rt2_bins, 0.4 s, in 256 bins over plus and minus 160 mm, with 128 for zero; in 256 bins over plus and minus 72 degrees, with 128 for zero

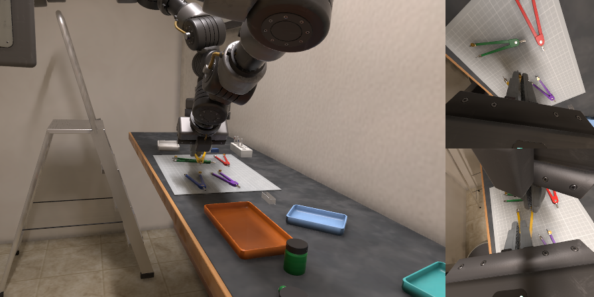R 487 -8 61, 21 72 -67, 96 -27 0, 5. L 531 23 67, 0 0 -100, 54 -84 0, 7. Base. Camera 105 -786 257, 50 84 -21, 87 -50 6

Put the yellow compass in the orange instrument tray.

0 128 128 128 128 128 128 255 128 128 128 128 128 37 255 128 128 128
